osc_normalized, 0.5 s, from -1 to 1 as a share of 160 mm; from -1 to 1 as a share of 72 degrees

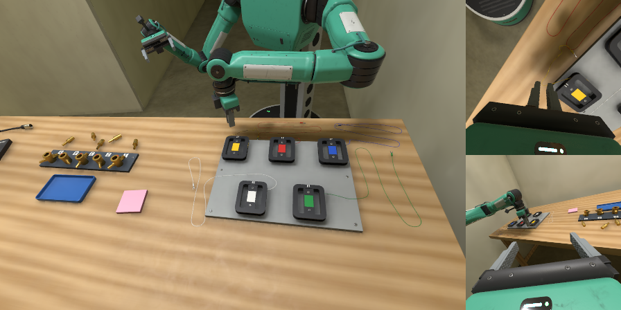R 575 -229 186, 39 91 -16, 90 -41 -14, 110. L 615 218 66, 0 0 -100, 42 91 0, 14. Camera 1005 724 586, -40 -55 -74, -71 70 -13

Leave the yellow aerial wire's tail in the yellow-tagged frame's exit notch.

[0.000, 0.000, 0.000, 0.000, 0.000, 0.000, -1.00, -0.001, 0.016, -0.006, 0.001, 0.000, -0.150, 0.75]
